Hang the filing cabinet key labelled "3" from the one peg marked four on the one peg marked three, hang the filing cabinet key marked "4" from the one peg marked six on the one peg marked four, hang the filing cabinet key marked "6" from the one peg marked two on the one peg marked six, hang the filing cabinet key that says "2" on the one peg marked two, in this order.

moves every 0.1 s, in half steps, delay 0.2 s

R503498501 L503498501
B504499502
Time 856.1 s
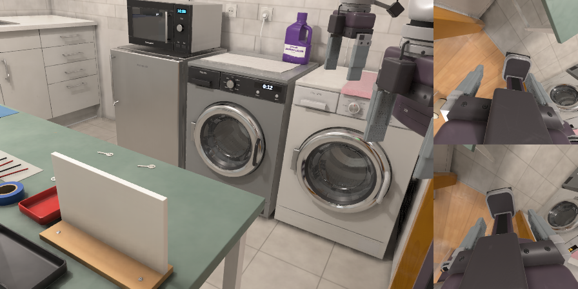C525 R573545445500600499482501598094e626452469 L561553352501600500482500598094e619461370

B515498509
R498500501 B530497517
B544496524
B554494530
B559494533
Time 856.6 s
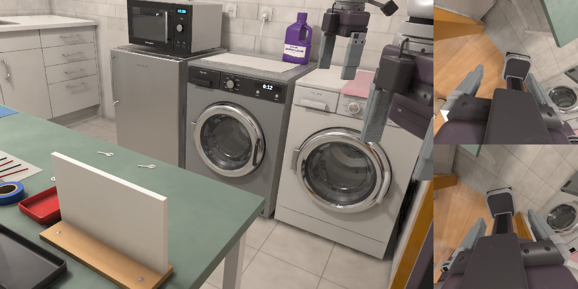C525 R566545441499600499479501598094e619452468 L557553348500600500479500598094e614461369

B559494533
B554495531
B545495526
B533496519
L507496503 B518498510
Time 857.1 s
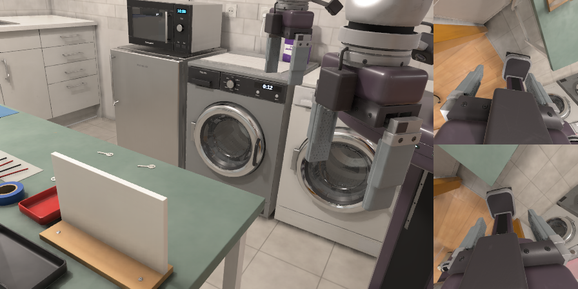C525 R534546427500600499468501595094e586452460 L536554334501600500468500595094e592461361

hold
hold
hold
hold
hold
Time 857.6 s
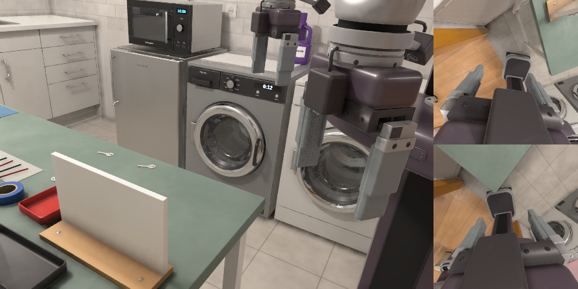C525 R529545424499600499465500594094e577452457 L533553331500600500466500594094e586460358

hold
hold
hold
R492510484498496501460
R473524463496490505460
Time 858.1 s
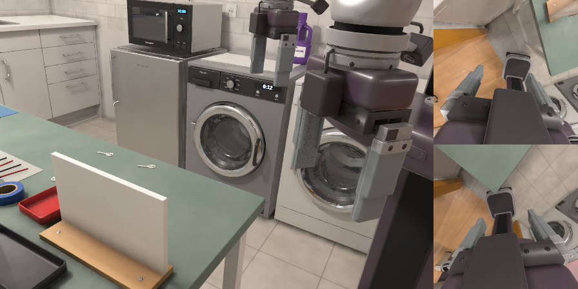C525 R529545423500600499465501594094e576452457 L533553330501600500466500594094e586461358

R456538441492482513460
R448546429484474523470
R449546428479470533500
R452542431475468541500
R455538436472466545500
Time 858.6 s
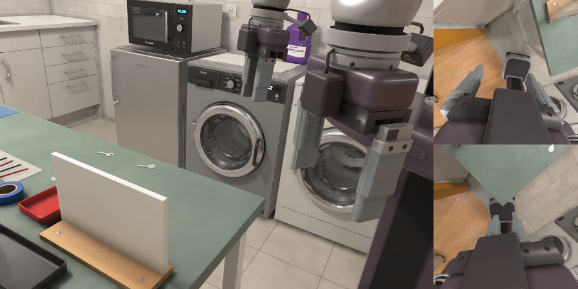C525 R519554410489599491452502588029e568455450 L532553330501600500466500594094e586461358

R457538440473466547500 L501498502
R457538440475468548500
R456538438475468548500
R456536438468472546500
R457538435460474537500
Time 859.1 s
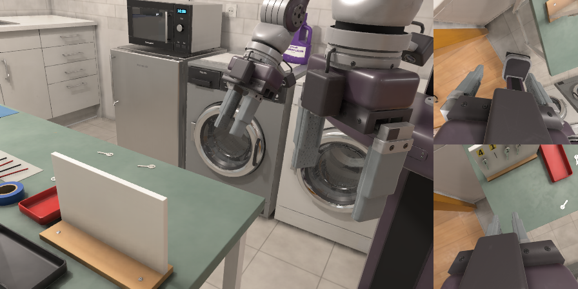C525 R506565394459584464429495570029e562460442 L532553330501600500466500594094e586461358

R459540431456476524500
R458544430457478512500
R457544432466482506500
R461542437477488506500
R470534448488494503500
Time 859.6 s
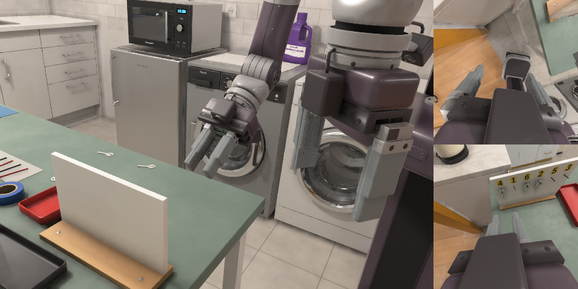C525 R494576376453556432417498555029e544478432 L532553330501600500466500594094e586461358

R479526461
R488512479
hold
hold
hold
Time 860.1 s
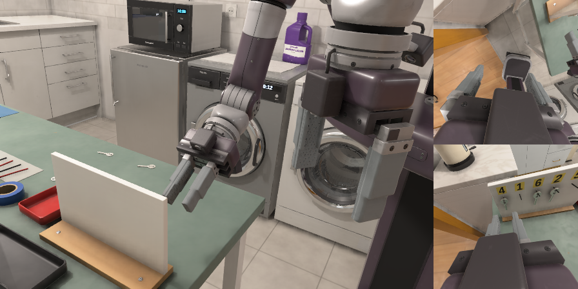C525 R487583365455550426415500552029e535492425 L533553330501600500466500594094e586461358

hold
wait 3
R493496490500498500500
R484496477
R482498473
R486500476
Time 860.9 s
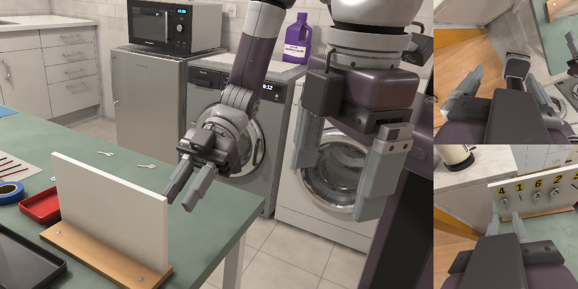C525 R486583364455550426414500552029e535492425 L533553330501600500466500594094e586461358

R488500479
R491500482
R494500492
R499498498
hold
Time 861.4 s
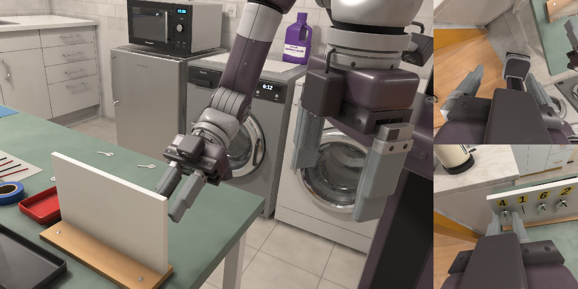C525 R482583358456550426414500551029e534495422 L532553330501600500466500594094e586461358

R501498502
R501498502500500500485
hold
hold
hold
hold
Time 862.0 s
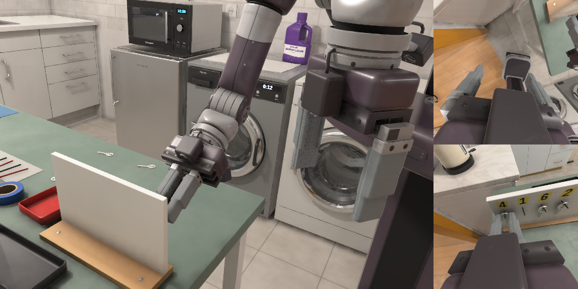C525 R482583357456550426414500551017e534495422 L532553330501600500466500594094e586461358

R501498502500500500495
R502498503
R507494510
R513492520
R517490529
R516490538
R490492550
R457492558
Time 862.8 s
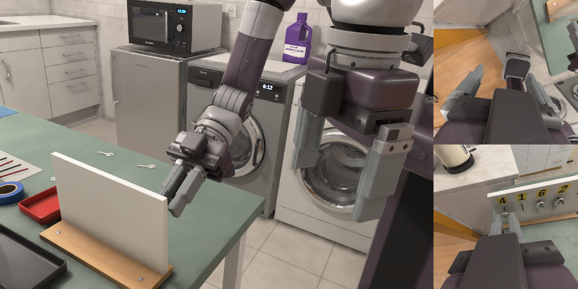C525 R484582361456550426414500552017e534493423 L532553330501600500466500594094e586461358

R427496561
R413498561
R407498559
R408496557
R411496554
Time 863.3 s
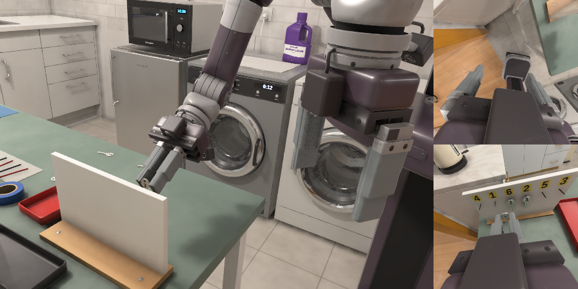C525 R471581375456550426414500551017e527493434 L532553330501600500466500594094e586461358

R418496550
R431498534
R447500514
R465502494
R479502483
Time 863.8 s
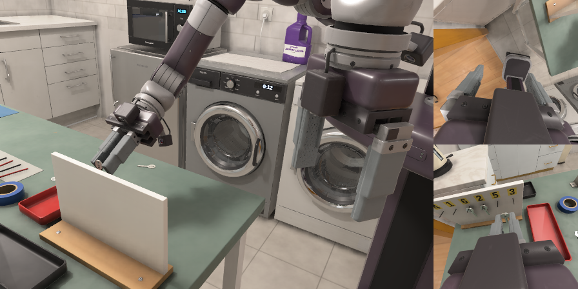C525 R449581388456550426414500551017e517499443 L532553330501600500466500594094e586461358

R492502484
hold
hold
R503496501
hold
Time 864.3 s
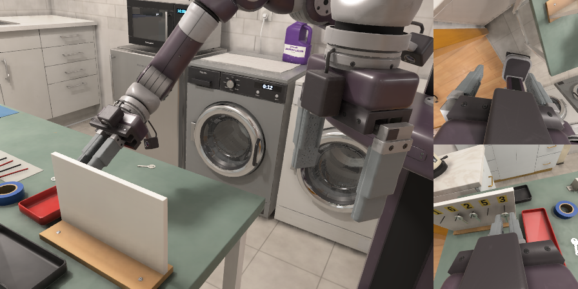C525 R443582385456550426414500551017e515504442 L532553330501600500466500594094e586461358

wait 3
R503498501
hold
hold
R502498499
R501500497
R498500497
R498500497
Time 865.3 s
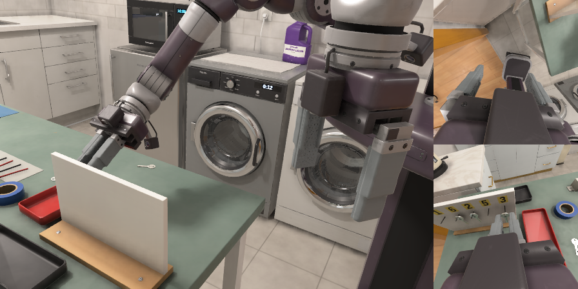C525 R443582385456550426414500551017e515504442 L532553330501600500466500594094e586461358

R497500495
R496500491
R494502487
R494502487
R497500492
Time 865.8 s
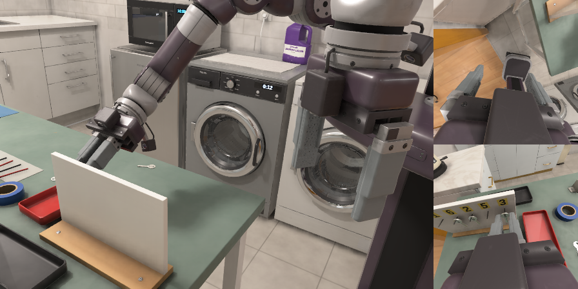C525 R442582383456550426414500551017e514505441 L532553330501600500466500594094e586461358

hold
hold
R503498501498500501511
hold
hold
hold
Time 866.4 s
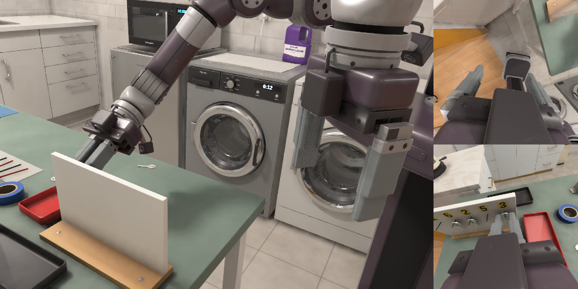C525 R441583382455550426414500551028e514507440 L532553330501600500466500594094e586461358

hold
hold
R502498503
R509494513
R517492525
R531490535
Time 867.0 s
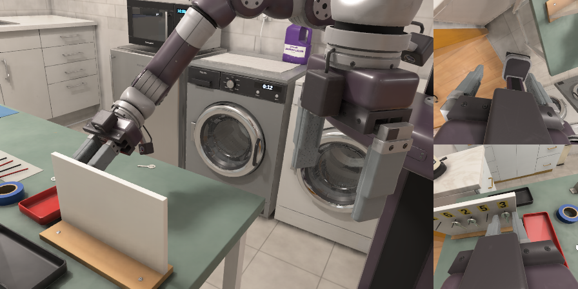C525 R441583382455550425414500551028e514507440 L532553330501600500466500594094e586461358

R544490533
R564492506
R579496474
R588500451
R586500445
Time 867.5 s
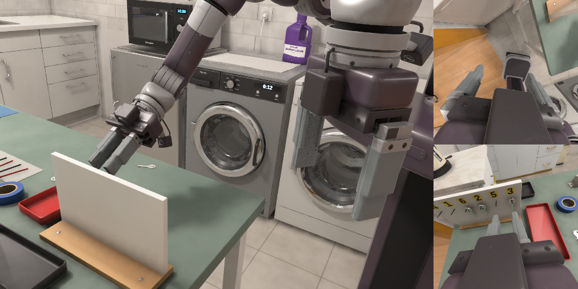C525 R452581387455549426414500552028e517499443 L532553331501600500466500594094e586461358

R567502446
R543504449
R513506455
R493506461
R484504470
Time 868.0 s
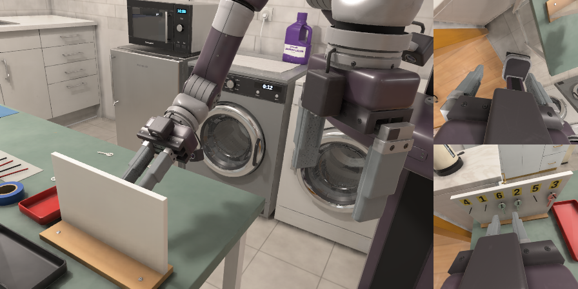C525 R468582373455550426414500552028e526495433 L533553330501600500466500594094e586461358

R488502479
R495498489
hold
hold
R501498502
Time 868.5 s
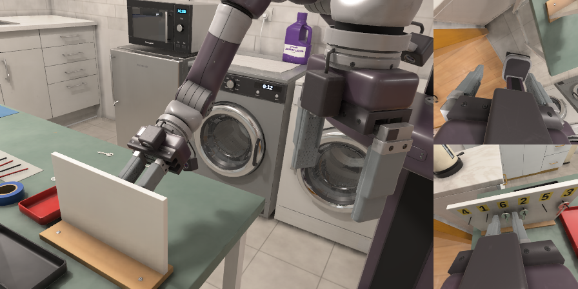C525 R465583367456550425414500551028e525498429 L532553330501600500466500594094e586461358

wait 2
R499498503500500500485
hold
R499498503
R502498503
R507494510500500500495
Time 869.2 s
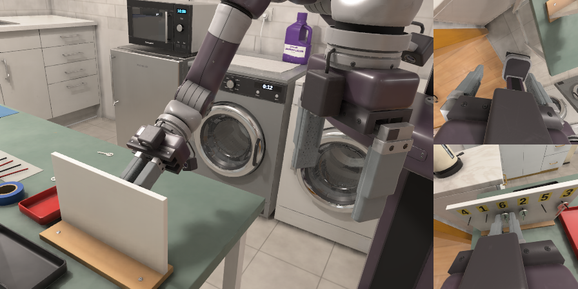C525 R465583367456550426414500551018e525498429 L532553330501600500466500594094e586461358

R513492516
R518490524
R523490528
R544492519
R563492501
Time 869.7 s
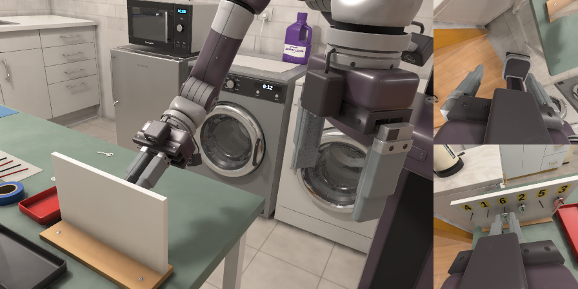C525 R468582370455550426414500551017e526496431 L532553330501600500466500594094e586461358

R573496480e528478474 Le497504499
R569498463
R549502458
R525502462
R504502471500500500500
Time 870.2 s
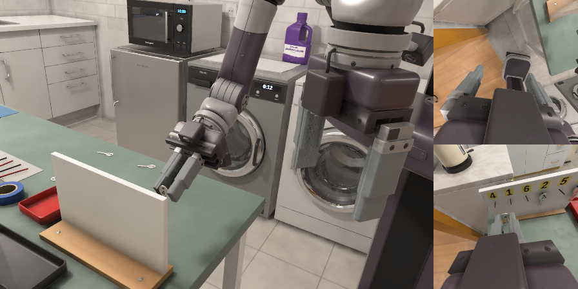C525 R483581367455550426414500552017e532491428 L533553330501600500466500594094e586461358

R493502476
R496502486
hold
R501498502
hold
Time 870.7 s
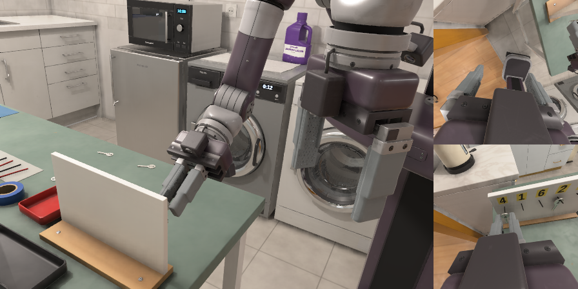C525 R484582360455550426414500552017e534493423 L532553330501600500466500594094e586461358

hold
R500500500
R499500498
R497500495
R496500493
R493502490
R494502487
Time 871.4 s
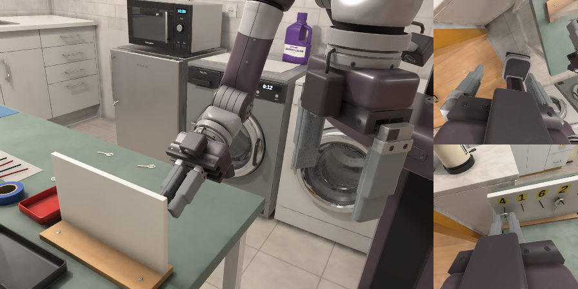C525 R483582359455550426414500552017e534493422 L532553330501600500466500594094e586461358

R497500492
hold
hold
hold
hold
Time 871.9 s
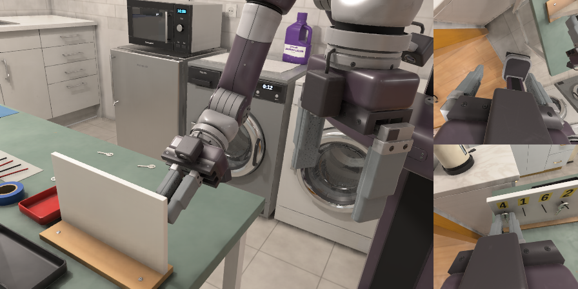C525 R482583357455550426414500552017e533495421 L533553330501600500466500594094e586461358

hold
R499498503
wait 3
R501498502500500500511
hold
hold
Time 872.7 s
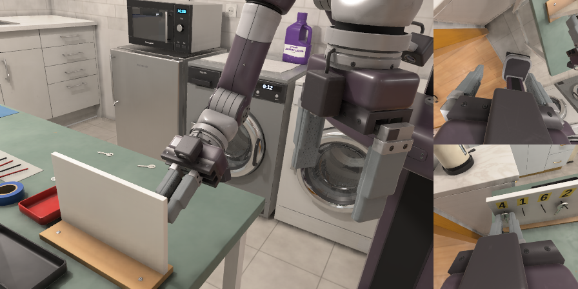C525 R481583357455550426414500552017e533495421 L532553330501600500466500594094e586461358

hold
hold
hold
R506498508
R513494520
R516492535
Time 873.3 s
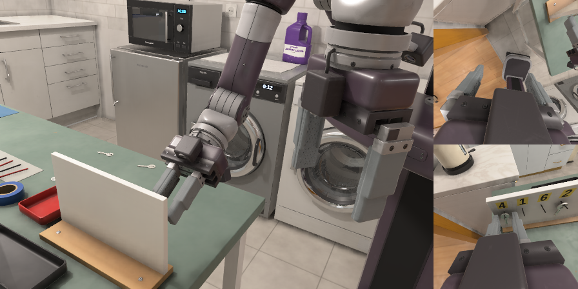C525 R481583357455550426414500552028e533495421 L532553330501600500466500594094e586461358

R518488548
R496490555
R457494558
R426498554
R416500554
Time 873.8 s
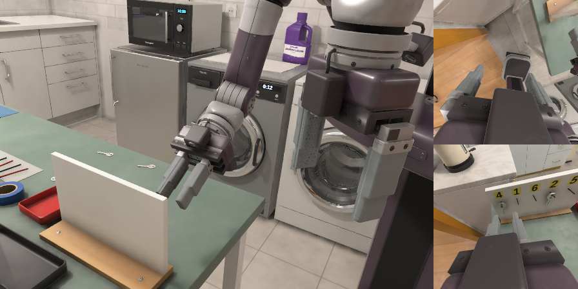C525 R484581367455550426414500552028e533491426 L533553330501600500466500594094e586461358

R421500543
R430502525
R448502501
R465504480
R477504470
